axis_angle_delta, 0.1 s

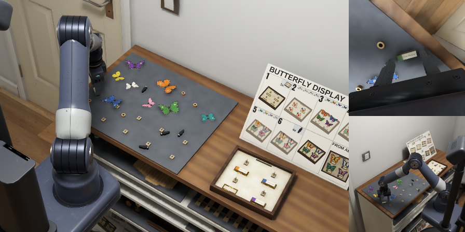R 481 277 39, 0 1 -100, 57 82 1, 55. Base. Camera -619 -777 1443, 59 37 -72, 55 -83 3

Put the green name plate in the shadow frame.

position: 0.0 0.0 -1.0
